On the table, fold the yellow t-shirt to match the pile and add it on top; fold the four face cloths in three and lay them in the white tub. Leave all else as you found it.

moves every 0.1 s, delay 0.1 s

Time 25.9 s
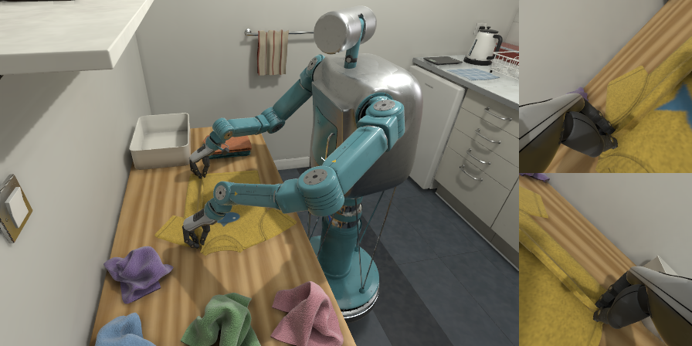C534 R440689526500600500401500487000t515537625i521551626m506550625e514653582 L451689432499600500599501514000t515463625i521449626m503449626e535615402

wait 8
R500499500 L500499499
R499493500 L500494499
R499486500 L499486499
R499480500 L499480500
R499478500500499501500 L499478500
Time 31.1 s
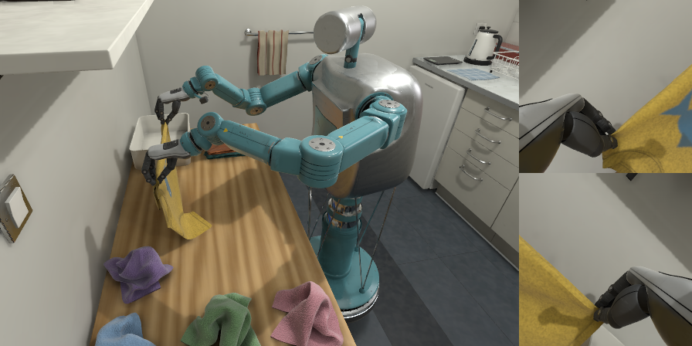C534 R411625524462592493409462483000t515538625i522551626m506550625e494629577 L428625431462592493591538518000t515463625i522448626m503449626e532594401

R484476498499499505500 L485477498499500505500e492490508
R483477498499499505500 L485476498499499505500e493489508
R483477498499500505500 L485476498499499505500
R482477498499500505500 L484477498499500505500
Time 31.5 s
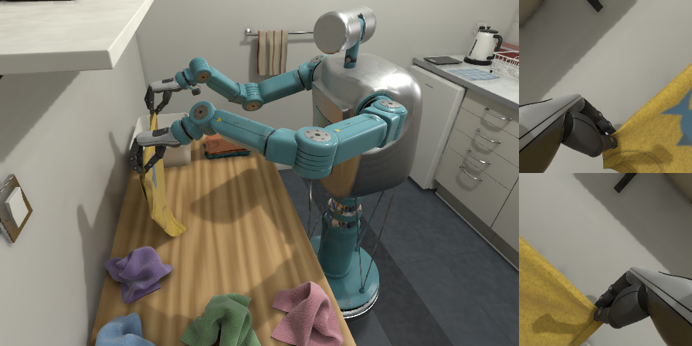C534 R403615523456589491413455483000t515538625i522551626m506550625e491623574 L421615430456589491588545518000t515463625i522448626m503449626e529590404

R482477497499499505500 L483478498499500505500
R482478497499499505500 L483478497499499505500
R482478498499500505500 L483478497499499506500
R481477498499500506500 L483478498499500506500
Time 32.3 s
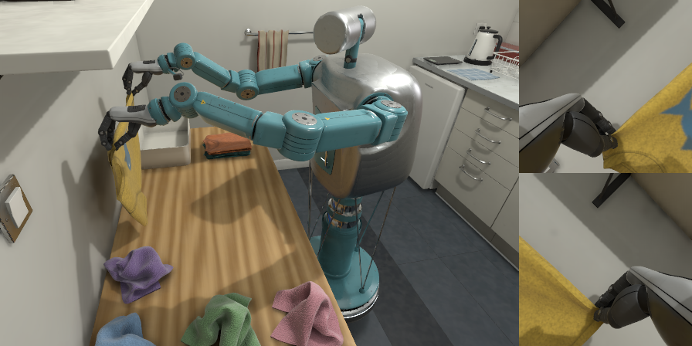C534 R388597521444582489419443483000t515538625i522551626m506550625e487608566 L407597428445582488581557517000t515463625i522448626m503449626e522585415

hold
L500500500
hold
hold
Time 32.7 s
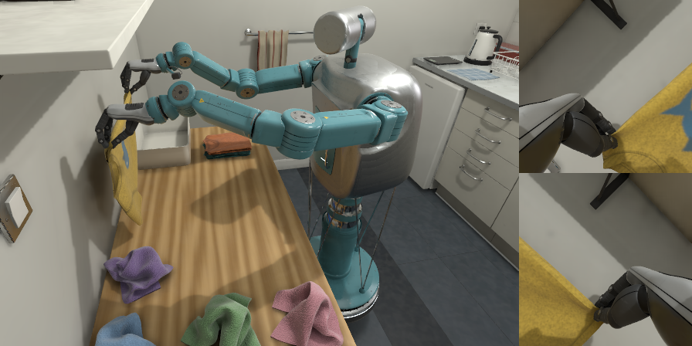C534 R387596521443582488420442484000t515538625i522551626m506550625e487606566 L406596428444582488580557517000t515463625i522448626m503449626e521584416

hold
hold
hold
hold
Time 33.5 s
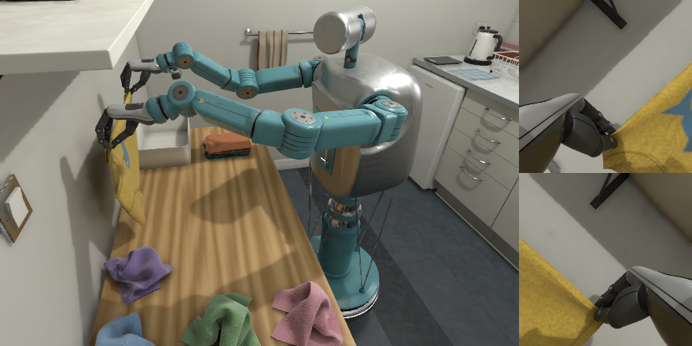C534 R387596521443582488420442484000t515538625i522551626m506550625e487606566 L406596428444582488580557517000t515463625i522448626m503449626e521584416

hold
hold
hold
hold
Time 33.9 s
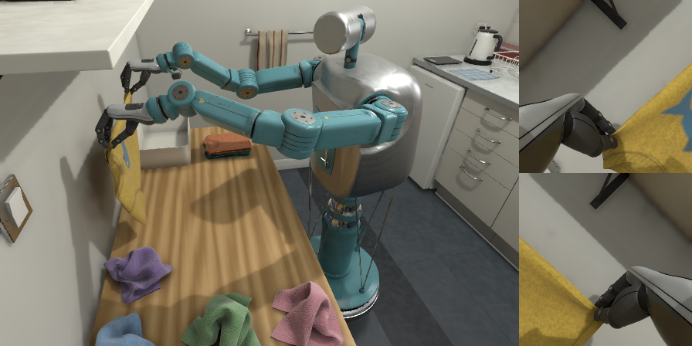C534 R387596521443582488420442484000t515538625i522551626m506550625e487606566 L406596428444582488580557517000t515463625i522448626m503449626e521584416

hold
hold
hold
hold
hold
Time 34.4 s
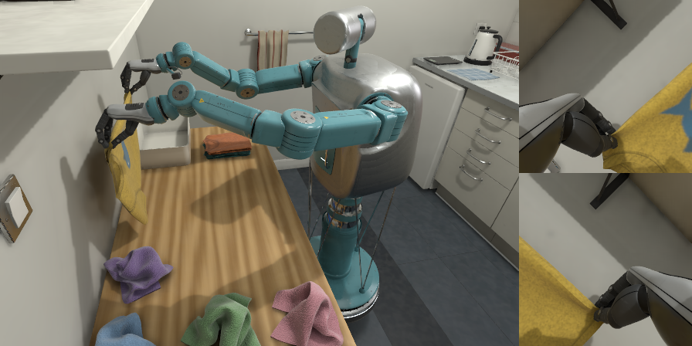C534 R387596521443582488420442484000t515538625i522551626m506550625e487606566 L406596428444582488580557517000t515463625i522448626m503449626e521584416

hold
hold
hold
R501506501 L501506500
R501513501500499500500 L502512500
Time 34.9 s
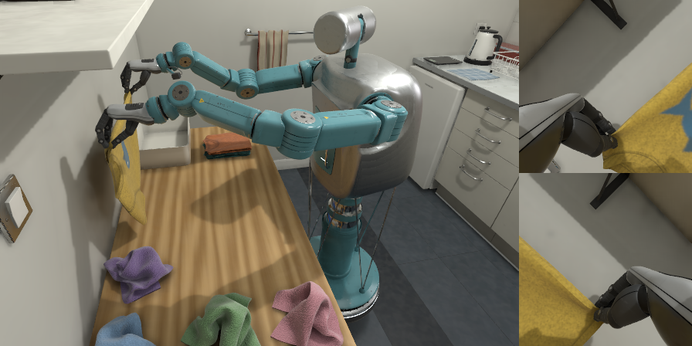C534 R387596521443582488420442484000t515538625i522551626m506550625e487606566 L406596428444582488580557517000t515463625i522448626m503449626e521584416

R503519501 L504518501500501500500e504506492
R506521501 L507521501
R510520502 L511520502
R514517503500500499500 L514517503
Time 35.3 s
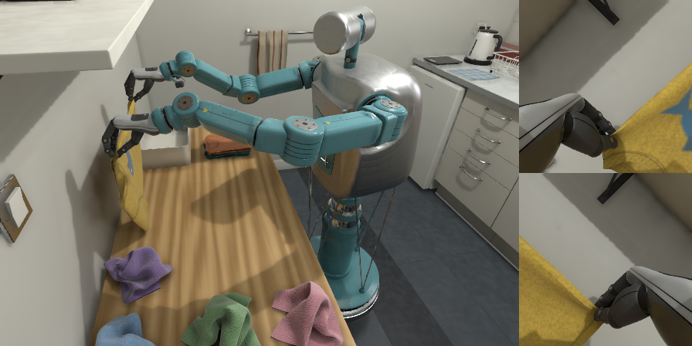C534 R389604521443582488420442483000t515538625i522551626m506550625e488613568 L409604428444582488580557517000t515463625i522448626m503449626e523587413

R518515505 L519514504
R522513505 L522513505
R523512505e509520517 L523513505
R523513505 L523513505
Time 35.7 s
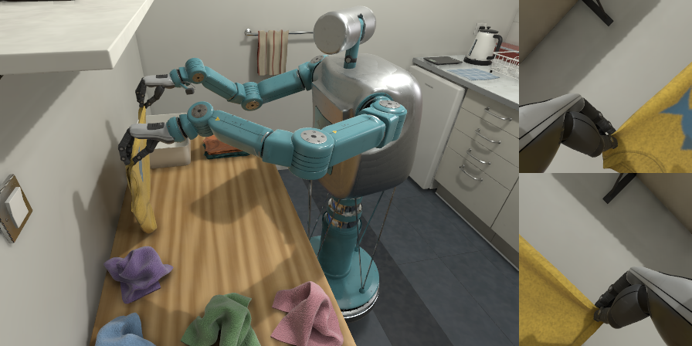C534 R398610523444582488420443483000t515538625i522551626m506550625e491622573 L417610430444582488580558517000t515463625i522448626m503449626e528592406

R522515505 L522514504
R520516504 L520515504e511505489
R518516504 L519516504
R518516505 L518516504
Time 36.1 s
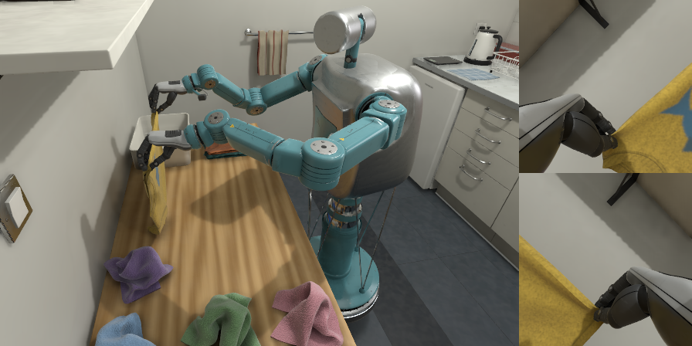C534 R407617525444582488420443483000t515538625i522551626m506550625e495630579 L426616432443582488580558517000t515463625i522448626m503449626e533595400

R518517504 L518518504
R518517504 L518517504
R518517504 L518518504
R518517504 L518517504
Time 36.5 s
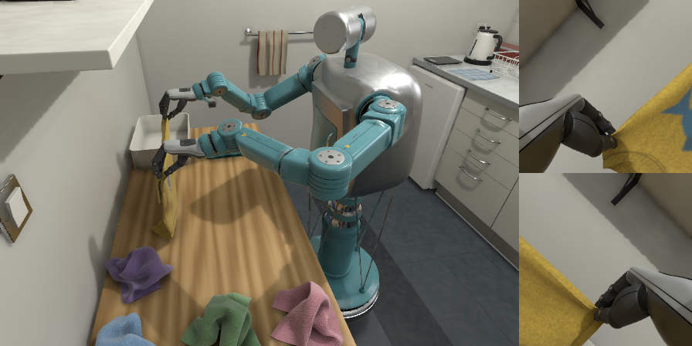C534 R415624527444582488420443483000t515538625i522551626m506550625e500637583 L434624434443582489580558517000t515463625i522448626m503449626e537599397

R517518504 L517518503
R517518504 L517518503e507505495
R517518504 L517518504
R517518504 L517518504
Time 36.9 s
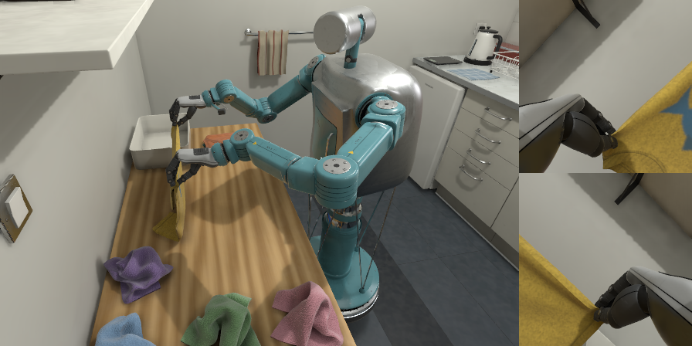C534 R422632528444582488420443483000t515538625i522551626m506550625e506644588 L442631435444582488580558517000t515463625i522448626m503449626e541602394

R517518503 L517519504
R517519503e515510512 L517519503
R517519504 L517518503
R517518504 L518518503
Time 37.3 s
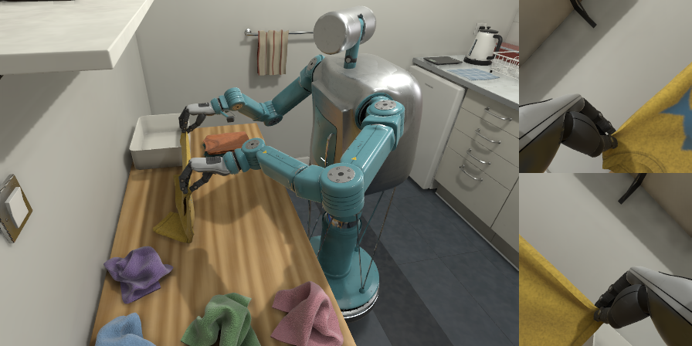C534 R430640530444582488420443483000t515538625i522551626m506550625e513649592 L449640437444582489580558517000t515463625i522448626m503449626e545606392

R517518504 L518518504
R517518504 L517519504
R517518504 L517519504
R518518504 L518518503e507506498
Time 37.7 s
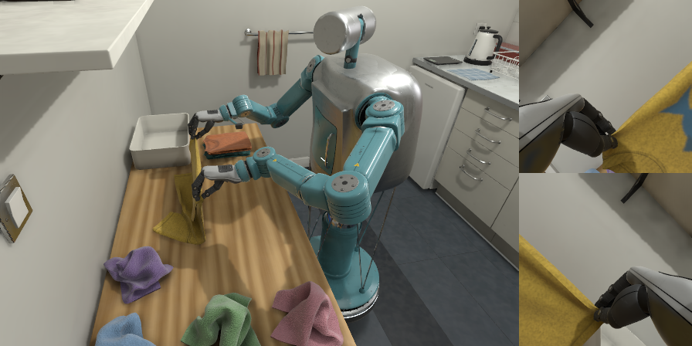C534 R437647532444582488420443483000t515538625i522551626m506550625e520653596 L457647438444582489580557517000t515463625i522448626m503449626e548611391

R518518504 L518517503
R518517504 L518517504
R518518504 L518518504
R518518504 L518517504
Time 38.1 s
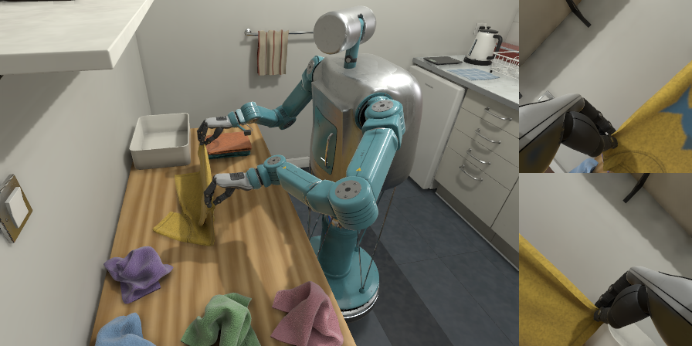C534 R445655533444582488420443483000t515538625i522551626m506550625e529657599 L464655440444582489580558517000t515463625i522448626m503449626e552614390

R518518504 L518517503
R518517504 L518518504
R518517504 L518518504
R518517504e520502509 L519517504e505507500
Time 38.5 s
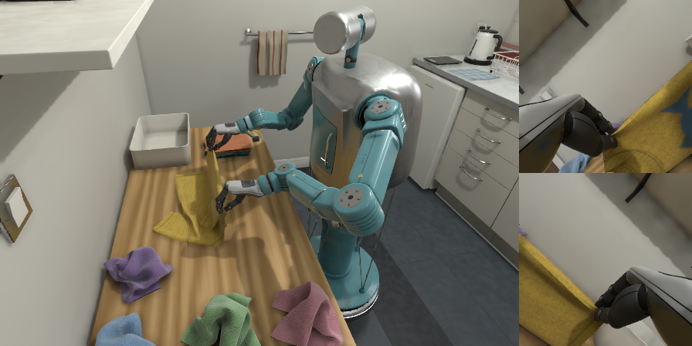C534 R453663535444582488420443483000t515538625i522551626m506550625e538660603 L472662442444582489580558517000t515463625i522448626m503449626e555618390

R519518504e520501509 L519517504
R519518504 L518517504
R518517504 L518517504
R518516504 L519517504
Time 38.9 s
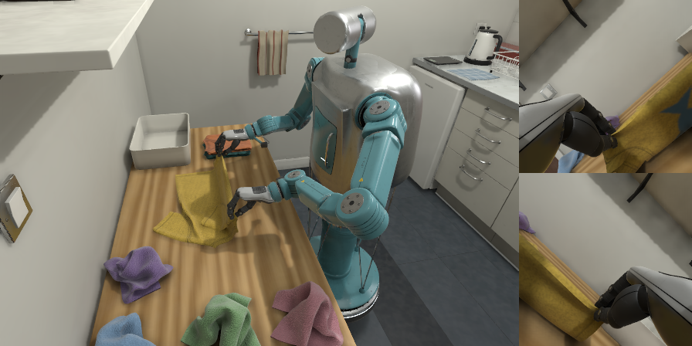C534 R461670537444582488420443483000t515538625i522551626m506550625e547660606 L480670443444582489580557517000t515462625i522448626m503449626e558622390

R519516505 L519516504
R520515505 L520516504
R520515505 L520515503
R519515504 L520514504e505507502
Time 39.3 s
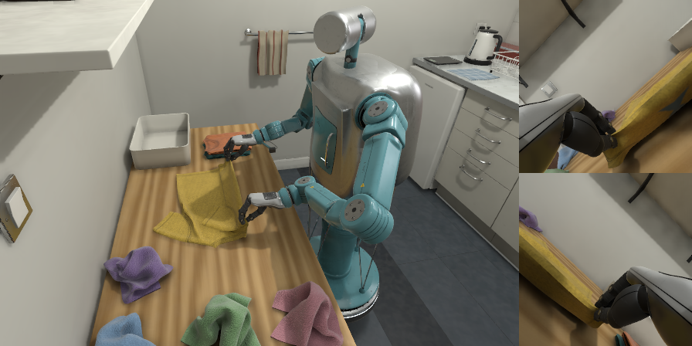C534 R469677539444582488420443483000t515538625i522551626m506550625e557661608 L489677445444582489580557517000t515462625i522448626m503449626e561626390

R520514504 L520514504
R521513505e520495507 L521513505
R522511505 L522511505
R521510505 L521510505
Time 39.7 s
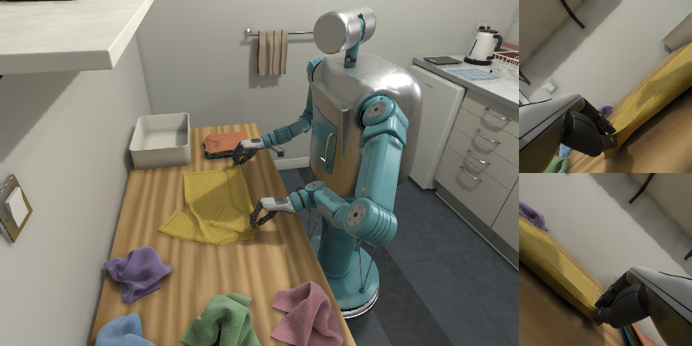C534 R478683540444582488420443483000t515538625i522551626m506550625e566659610 L498682447444582489580557517000t515462625i522448626m503449626e564630391

R517508504 L517508503
R512506503 L512506502
R506503501 L506503501
R502501500
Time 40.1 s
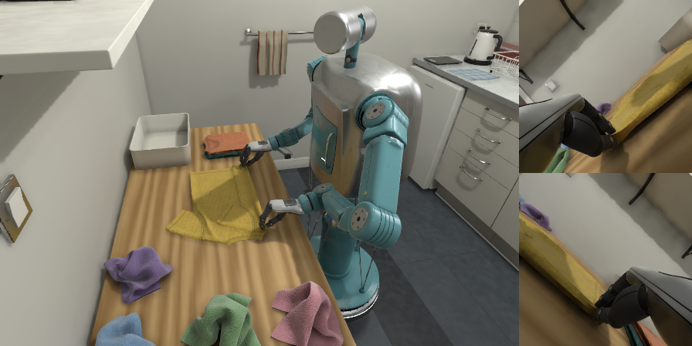C534 R485686542444582488420443483000t515538625i522551626m506550625e574657612 L504685448444582489580557517000t515462625i522448626m503449626e567632392

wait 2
L500500500
Ri496472484
Rt504531484i497481490m499494495 Lt504470486i497519491m501507495
Rt502508496i499501498m498507499 Lt501492496i499497499m501494498
Rt501491499i499515500m498515500 Lt500509500i499488499m501486500
Rt501487500i499518500m498515501 Lt500512500i499485499m501485500
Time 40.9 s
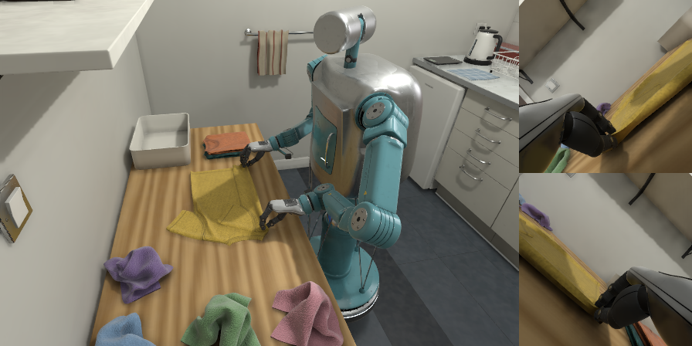C534 R485686542444582488420443483000t514539624i522552626m506553624e574657612 L504685448444582489580557517000t515462624i522447626m503447625e567633392

Rt500485501i499515500m499511501 Lt500515501i499486499m500488501
Rt500493501i500505500m500504501 Lt500507500i500494500m500496500
Rt500499500 Lt500501500
Ri500498500m500499500 Li500502500
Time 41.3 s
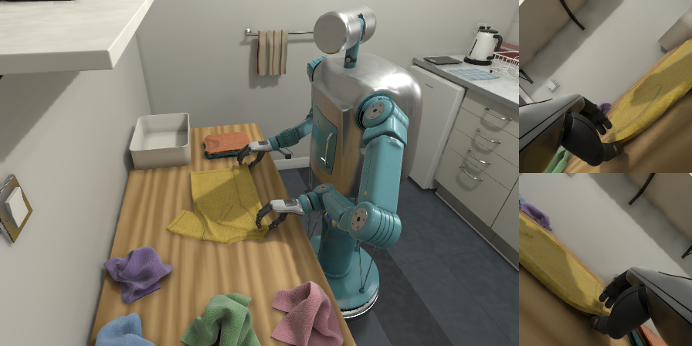C534 R485686542444582488420443483028t515525624i521569625m504568625e574657612 L504685448444582489580557517028t515475624i521431625m504432625e567633392

hold
Li500501500
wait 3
R504497501 L504497500
R507493502 L508493500
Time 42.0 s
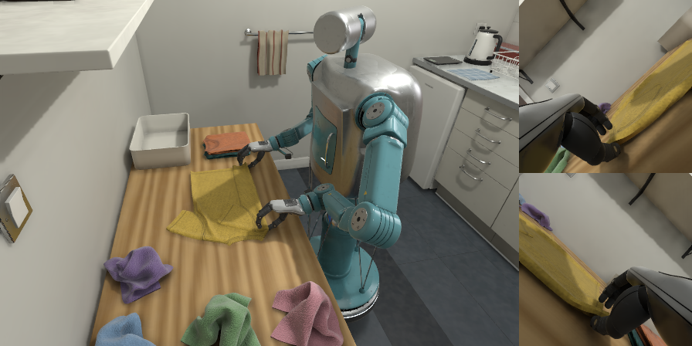C534 R485686542444582488420443483025t515527624i521567625m504567625e574657612 L505685448444582489580557517025t515473624i521433625m504433625e567633392

R507489503 L508490500
R503486502 L504486500500499499500
R495482500501501498500 L495483499500499497500e494490496
R485480497501501495500 L485481499501500495500
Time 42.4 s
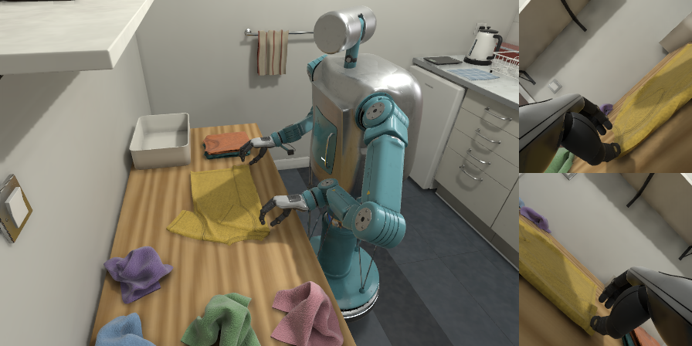C534 R487680543445582488419443483025t515527624i521567625m504567625e575656614 L507680448445583488581556517025t515473624i521433625m504433625e569631390

R475480494502500493500 L474480499501500493500
R467480493502500492500e450509491 L466480499501500492500
R465485492502500492500e449506488 L462485500502500492500
R466492492502499492500e455504486 L461492501502500492500
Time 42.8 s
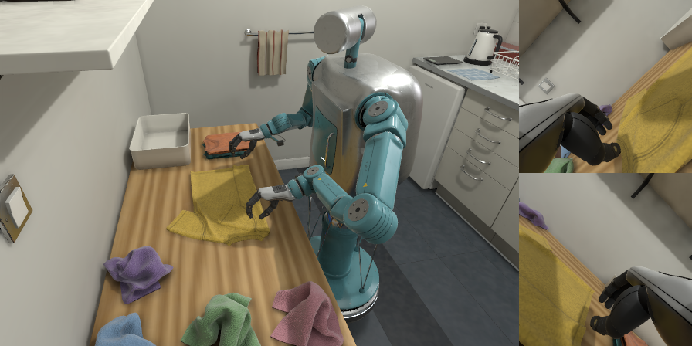C534 R476672540453588491414452482025t515527624i521567625m504567625e560659611 L495672448454588489586547518025t515473624i521433625m504433625e563625389

R467497492501500491500e460502484 L459497503502500492500
R467500492501500491500 L456499504502500491500
R466501491502500491500 L452500505502500491500e469491514
R465501491502500491500 L451501506503500491500e467491517
